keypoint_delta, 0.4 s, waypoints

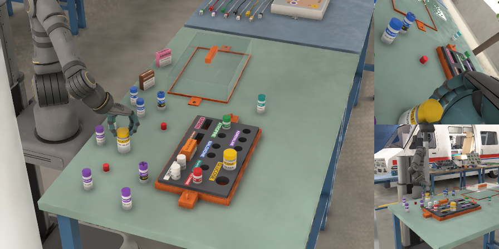R -193 1054 1458, 0 100 0, 94 0 33, 30, tips 13 17 105, 18 59 105, 3 59 105. Camera 1120, 0 58 82, 100 1 0

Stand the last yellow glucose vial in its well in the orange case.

R500491499514501506486500496t501515496i499489498m500495499
